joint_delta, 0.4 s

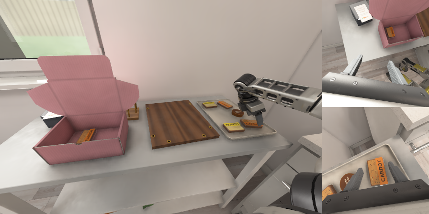R joints 125 90 -127 90 -119 105 117, 296 -641 901, -29 -47 -84, -85 52 0, 69. L joints 83 65 -37 91 -82 108 -15, 453 354 1112, 36 -35 -87, -70 -72 0, 70. Torso joints 333. Base. Head -26 32. Camera 121 -39 1228, 76 -37 -53, -44 -90 0

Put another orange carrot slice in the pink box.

R470501486492507456516499 B500500500
